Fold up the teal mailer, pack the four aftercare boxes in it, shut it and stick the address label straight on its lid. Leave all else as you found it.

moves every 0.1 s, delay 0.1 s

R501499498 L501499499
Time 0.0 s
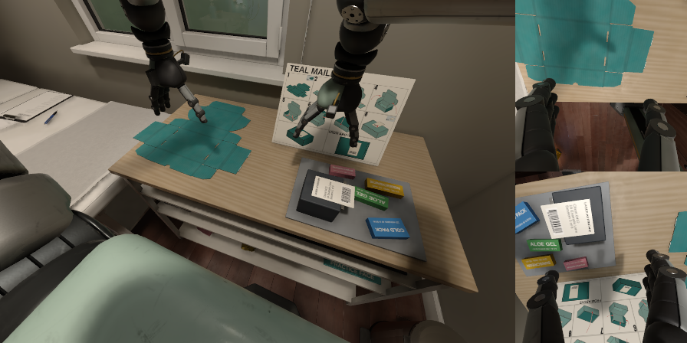C551 R546580346500600499408500539126t500425645i523574647m500574647r477574647e574498275 L444576368500600501592500461126t500576645i523426647m500426647r477426647e406493303 E523550

R501497498 L501497499
R500493499e498495502 L500492498e501494502
R500487499e498488502 L500486498e501487502
R500480498e498482502 L500480498e502481502
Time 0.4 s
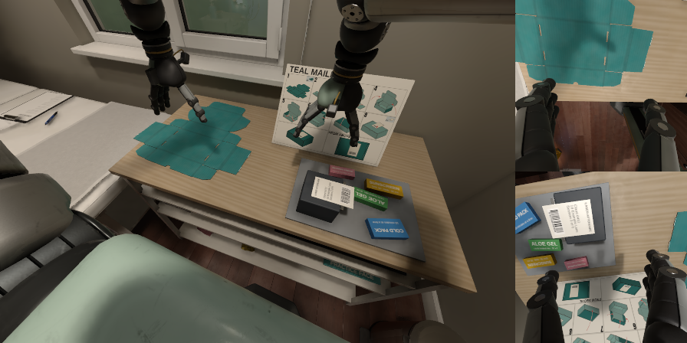C551 R546580346500600499408500539126t500425645i523574647m500574647r477574647e574499275 L444576368500600500592500461126t500576645i523426647m500426647r477426647e406494302 E523550

R501476498e497480501 L501475498e503479501
R501472499e496478500 L501471499e504477500
R501475498e497480501 L501475499e503478501
R500479498e498481502 L500479499e502480502
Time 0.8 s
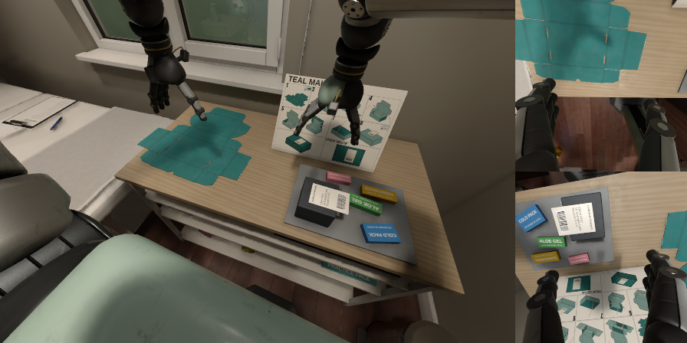C551 R546578346500600499408500539126t500425645i523574647m500574647r477574647e574499274 L444574368501600501592500461126t500576645i523426647m500426647r477426647e406493302 E523550

R500480499e498481502 L500480498e502480502
R500479499e498481502 L500479498e502480502
R501478498e499481502 L501478498e502479502
R501479498e499481502 L501478499e502479502
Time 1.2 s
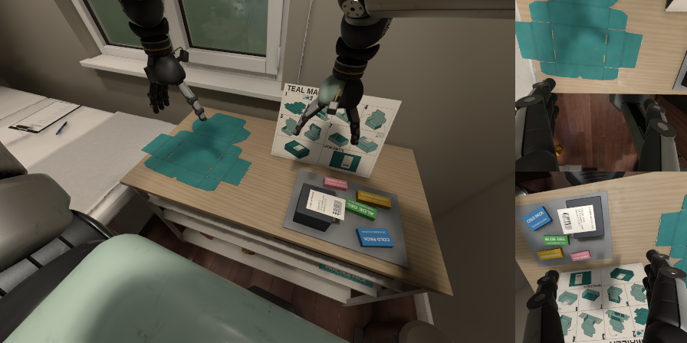C551 R546578346500600499408500539126t500425645i523574647m500574647r477574647e573499274 L444574368500600500592500461126t500576645i523426647m500426647r477426647e406493302 E523550

R501480498e499481502 L501479499e502480503
R500480498e498481502 L500479498e501480503
R500478498e498480502 L500478498e501479502
R500478498e498480502 L500477498e502479502
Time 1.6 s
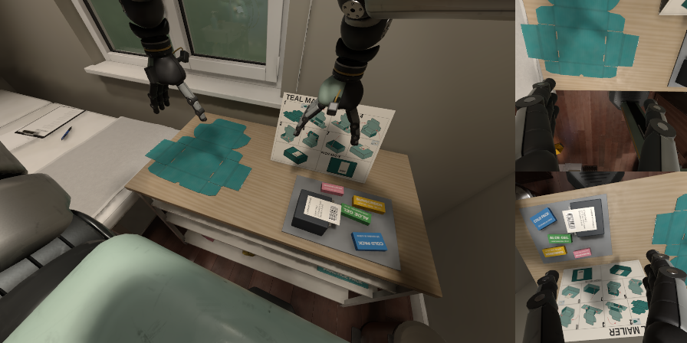C551 R546579346500600499408500539126t500425645i523574647m500574647r477574647e574499274 L444574368500600500592500461126t500576645i523426647m500426647r477426647e406494302 E523550

R501480498e499481502 L501479498e502480503
R501483498e500482503 L501483499e501482504
R501490498e500489503 L501490499e500488504
R500496499
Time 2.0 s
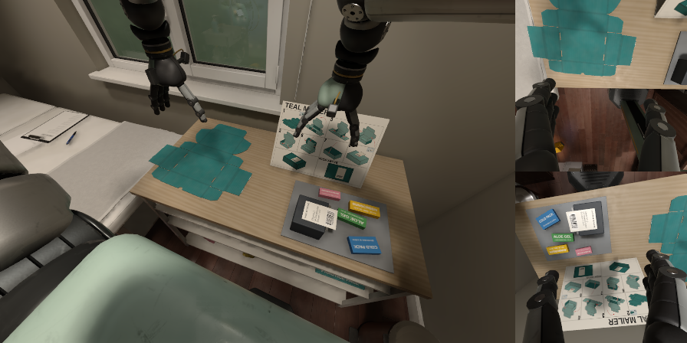C551 R546580346500600499408500539126t500425645i523574647m500574647r477574647e574499275 L444576368500600501592500461126t500576645i523426647m500426647r477426647e406494302 E523550

hold
hold
hold
hold
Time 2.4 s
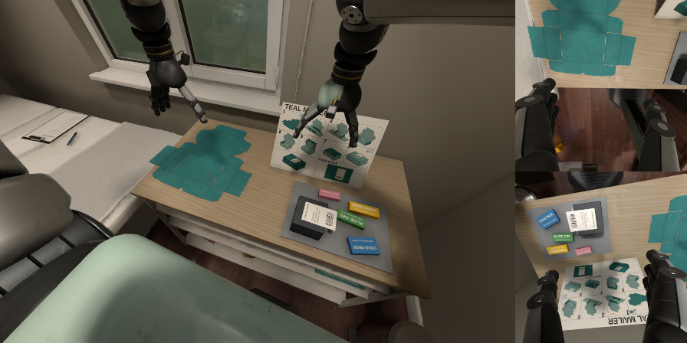C551 R546580346500600499408500539126t500425645i523574647m500574647r477574647e574499275 L444576368500600500592500461126t500576645i523426647m500426647r477426647e406493302 E523550

hold
B500504500
B501511500
L499499499 B501518500
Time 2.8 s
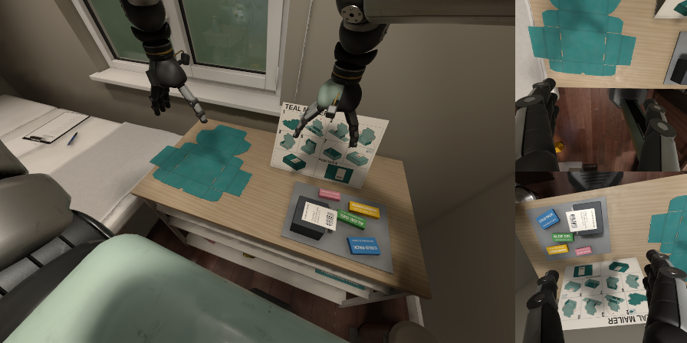C551 R546580346500600499408500539126t500425645i523574647m500574647r477574647e574499275 L443576368500600501592500461126t500576645i523426647m500426647r477426647e405493303 E523550

B502524500
B502531499
R499499499 B503537499
B503542499
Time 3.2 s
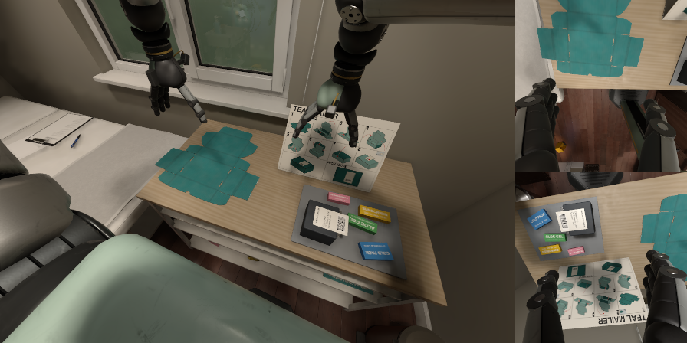C551 R546580346500600499408500539126t500425645i523574647m500574647r477574647e575499274 L443576368500600501592500461126t500576645i523426647m500426647r477426647e407493302 E523550

B504546500
B504550500
B504555499
B504559499
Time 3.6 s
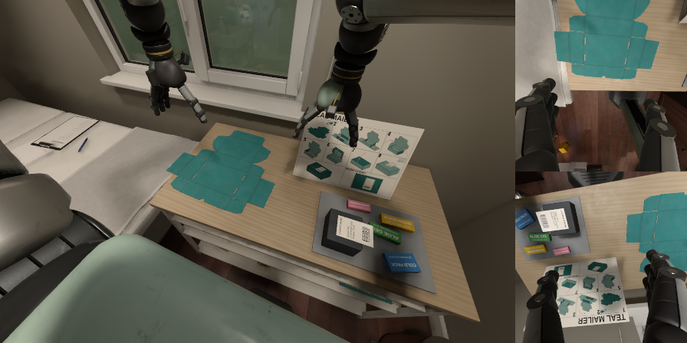C551 R546580346500600499408500539126t500425645i523574647m500574647r477574647e576499274 L443576368500600501592500461126t500576645i523426647m500426647r477426647e408493301 E523550

B504561499
B505563500
B505565499
B505565499
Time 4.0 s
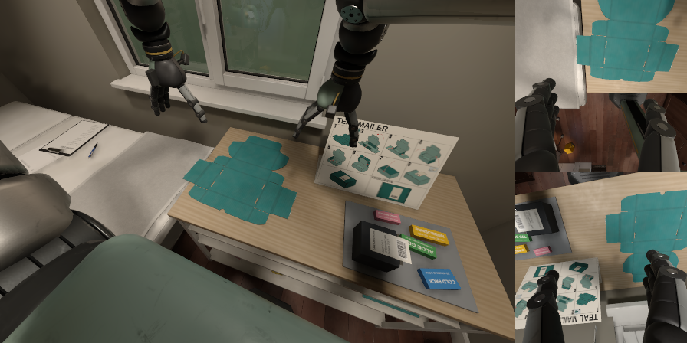C551 R546580346500600499408500539126t500425645i523574647m500574647r477574647e577499273 L444576368501600501592500461126t500576645i523426647m500426647r477426647e409493301 E523550

B505566499
B505564499
B504563499
B504562499
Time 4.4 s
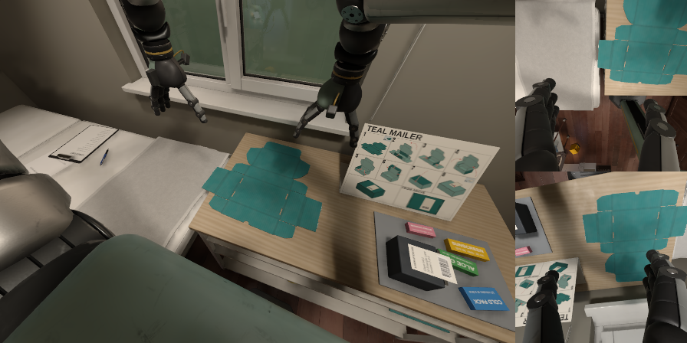C551 R546580346500600499408500539126t500425645i523574647m500574647r477574647e578498273 L444576368500600500592500461126t500576645i523426647m500426647r477426647e409493301 E523550

B504558500
B505555500
B504550499
B504547499
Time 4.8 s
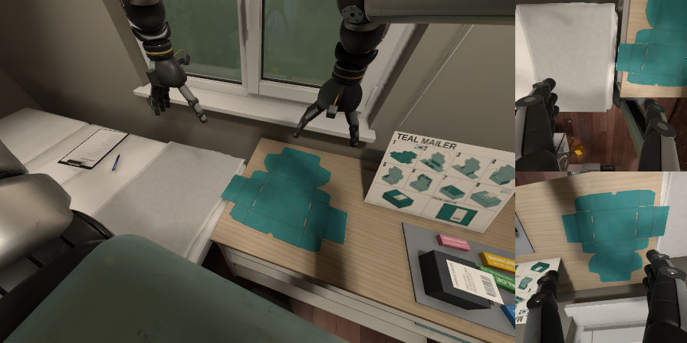C551 R546580346500600499408500539126t500425645i523574647m500574647r477574647e578498273 L444576368501600500592500461126t500576645i523426647m500426647r477426647e409493301 E523550

B503542499
B503536500
B502530500
B501524500
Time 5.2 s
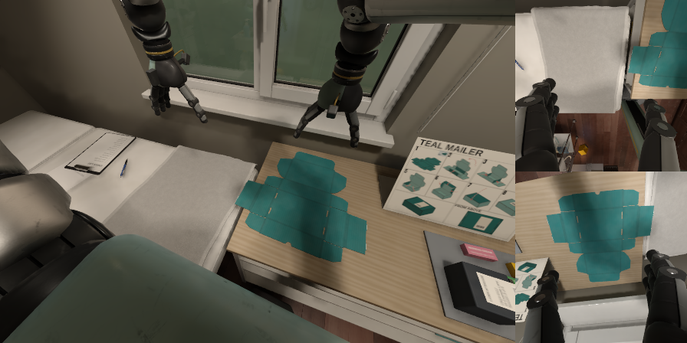C551 R546580345500600499408500539126t500425645i523574647m500574647r477574647e577498273 L444576368501600500592500461126t500576645i523426647m500426647r477426647e408493301 E523550

B501517499
B501511500
hold
hold
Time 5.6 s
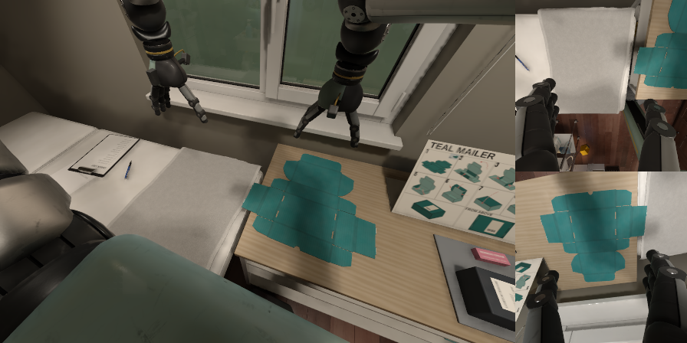C551 R547580345500600499408500539126t500425645i523574647m500574647r477574647e576498274 L444576368501600500592500461126t500576645i523426647m500426647r477426647e407493302 E523550

hold
hold
hold
hold
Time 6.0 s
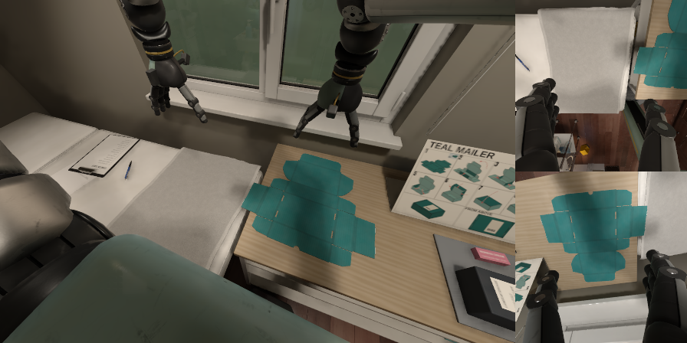C551 R546580346500600499408500539126t500425645i523574647m500574647r477574647e574498275 L444576368500600501592500461126t500576645i523426647m500426647r477426647e406493303 E523550

E491502
E468506
E437511
E412516
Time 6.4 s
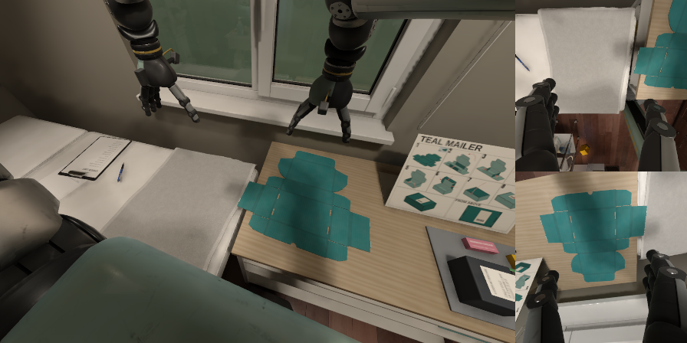C552 R538580349500600499405500532126t500425645i523574647m500574647r477574647e571498280 L434576364500600501595500467126t500576645i523426647m500426647r477426647e401493296 E519551

R501499498 E405517
E421514
E451509
hold
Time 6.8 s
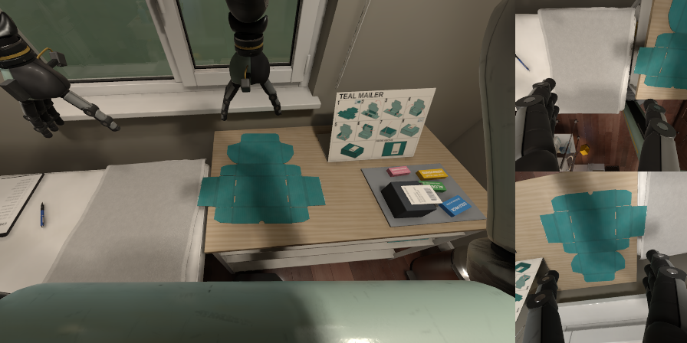C555 R492578355500600499400500496126t500425645i523574647m500574647r477574647e548497303 L390574332500600501600500504126t500576645i523426647m500426647r477426647e383492256 E498554

hold
hold
hold
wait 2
R517507502498500505500t500502500i500498500m500498500r500498500 L491500493502489499500t500497500i500503500m500503500r500503500
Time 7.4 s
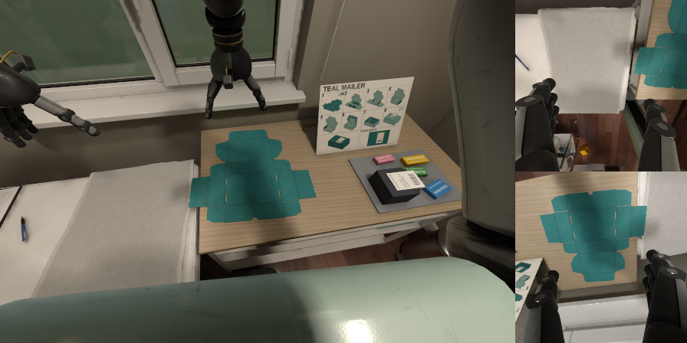C556 R486578355500600499400500491126t500425645i523574647m500574647r477574647e544497305 L385574326500600501600500509126t500576645i523426647m500426647r477426647e382491250 E495555

R534514505496499511500t500506500i500494500m500494500r500494500 L480502487503478497500t500494500i500506500m500506500r500506500e488506482
R545518507495499514500t500509500i500491500m500491500r500491500 L473503483504469496500t500491500i500509500m500509500r500509500e486508474
R548519508495500514500t500510500i500490500m500490500r500490500 L470503481505464496500t500490500i500510500m500510500r500510500e485509469
R546520507496501514500t500510500i500490500m500490500r500490500 L469506480505461494500t500490500i500510500m500510500r500510500e485511469
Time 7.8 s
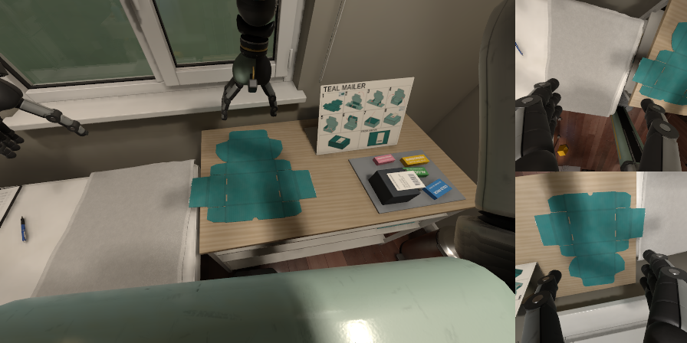C556 R497583357488599495401487490120t500430646i523567647m500567647r477567647e564501310 L377575322504600505593495537120t500570645i523432647m500432647r477432647e378494243 E495555

R545520507497501514500t500508500i500490500m500490500r500490500 L470510480505460492500t500492500i500510500m500510500r500510500e483518471
R545521507497501513500t500506499i500489499m500489499r500489499 L475516482503461491500t500494500i500511500m500511500r500511500e484521474
R545520508498502513500t500506499i500489499m500489499r500489499 L481519485502462490500t500494500i500511500m500511500r500511500e484524478
R546520508499503513500t500506499i500489500m500489500r500489500 L486522488501462489500t500493500i500511500m500511500r500511500
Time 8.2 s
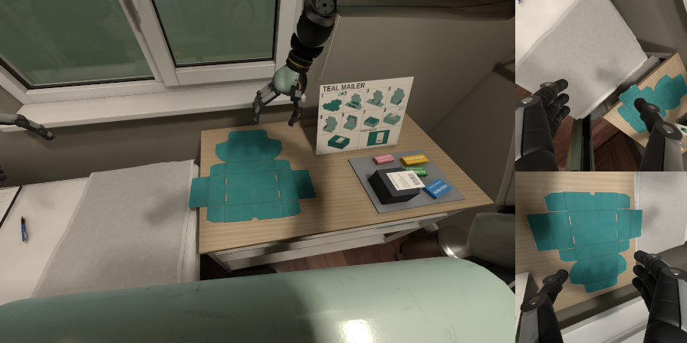C556 R515592360468594490406467492097t500440646i523555647m500555647r477555647e590511310 L364580315510598516556482581097t500560646i523445647m500445647r477445647e370501229 E495555

R547521507500504512500t500508499i500489500m500489500r500489500 L491525490501463488500t500492499i500511500m500511500r500511500
R545520507501504511500t500509500i500489500m500489500r500489500 L497527493499464486500t500492499i500511500m500511500r500511500
R545520507501505511500t500509500i500489500m500489500r500489500e534522483 L503530497498463484500t500491500i500512500m500512500r500512500
R545520507502506510500t500510500i500489500m500489500r500489500 L509532502497463484500t500491500i500512500m500512500r500512500
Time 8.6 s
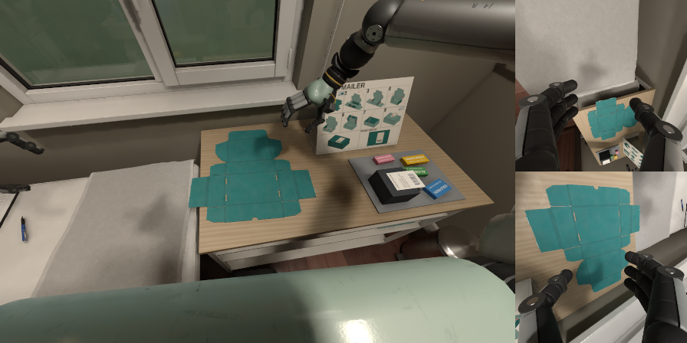C556 R534601364450586491413450497076t500448645i523541646m500541646r477541646e609523304 L359591311518595524500476597076t500552645i523458647m500458647r477458647e362517220 E495555

R544520507502506509500t500510500i500488500m500488500r500488500 L516532507496465483500t500490500i500512500m500512500r500512500
R545522507503507508500t500510500i500488500m500488500r500488500 L524533512494466481500t500490500i500512500m500512500r500512500
R541523509504508507500t500510500i500495500m500495500r500495500 L531533517493466480500t500490500i500512500m500512500r500512500
R525527515503509506500t500511500i500495500m500495500r500495500 L538530521491467480500t500489500i500512500m500512500r500512500
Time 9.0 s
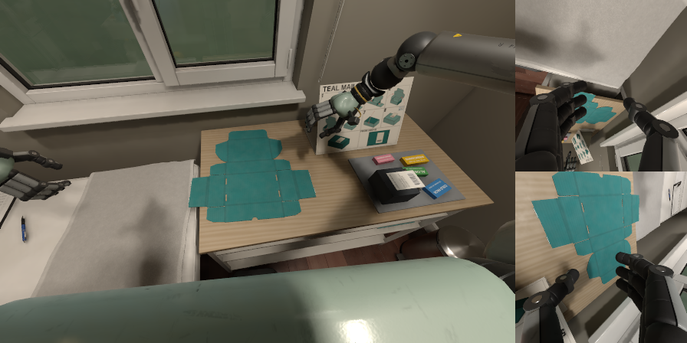C556 R553610368438579499421438503052t500458645i523528647m500528647r477528647e622533296 L366605315529591531445489583052t500542645i523472647m500472647r477472647e357532219 E495555

R506531521502508505500t500512500 L543526524490468480500t500489500i500512500m500512500r500512500
R488532524502507503500t500502500i500499500m500499500r500499500 L547522528489470481500t500488500i500506500m500506500r500506500
R475530525501506502500t500506498i500496499m500496499r500496499 L550517529488473482500t500488499i500506499m500506499r500506499
R470528525501506501500t500502500i500499500m500499500r500499500 L553512528487474484500t500487499i500504499m500504499r500504499
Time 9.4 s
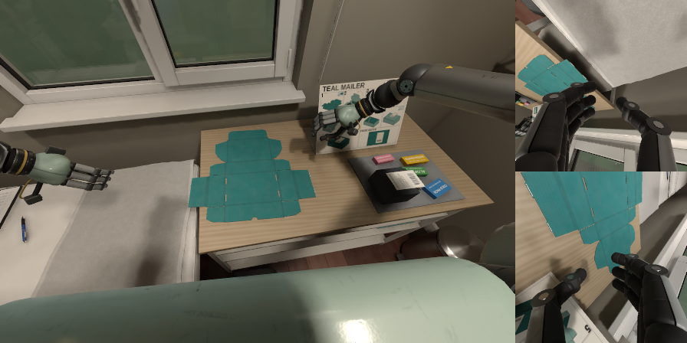C556 R557623377433574509427432510037t500469645i523524646m500524646r477524646e623542297 L384617326540585534415520548027t500530645i523485647m500485647r477485647e354547226 E495555

R470528524501506501500t500505500e476516525 L554508527486475486500t500487500e507546541
R473528523501506502500i500501501m500501501r500501501e475518522 L555503526486476488500t500493500i500501500m500501500r500501500
R475529524501506502500t500503500i500499500m500499500r500499500e473524521 L556499525485476489500t500495498i500504499m500504499r500504499e515531548
R478532525501505503500t500510497i500495498m500495498r500495498 L557497524484474491500t500499500i500501500m500501500r500501500e516516549
